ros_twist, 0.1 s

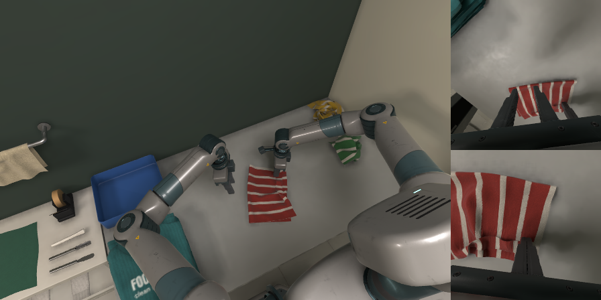R 621 -227 15, 0 0 -100, 86 -50 0, 0. L 571 31 173, -10 -19 -98, 89 -46 0, 37. Base. Camera 73 249 1119, 56 -23 -79, -42 -91 -4

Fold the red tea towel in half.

right_twist: {linear: {x: -0.007, y: -0.003, z: 0.004}, angular: {x: 0.00, y: 0.00, z: 0.00}}
right_gripper: {position: 0.005}
left_twist: {linear: {x: 0.000, y: 0.000, z: 0.000}, angular: {x: 0.00, y: 0.00, z: 0.00}}
left_gripper: {position: 0.037}
cmd_vel: {linear: {x: 0.000, y: 0.000}, angular: {z: 0.00}}
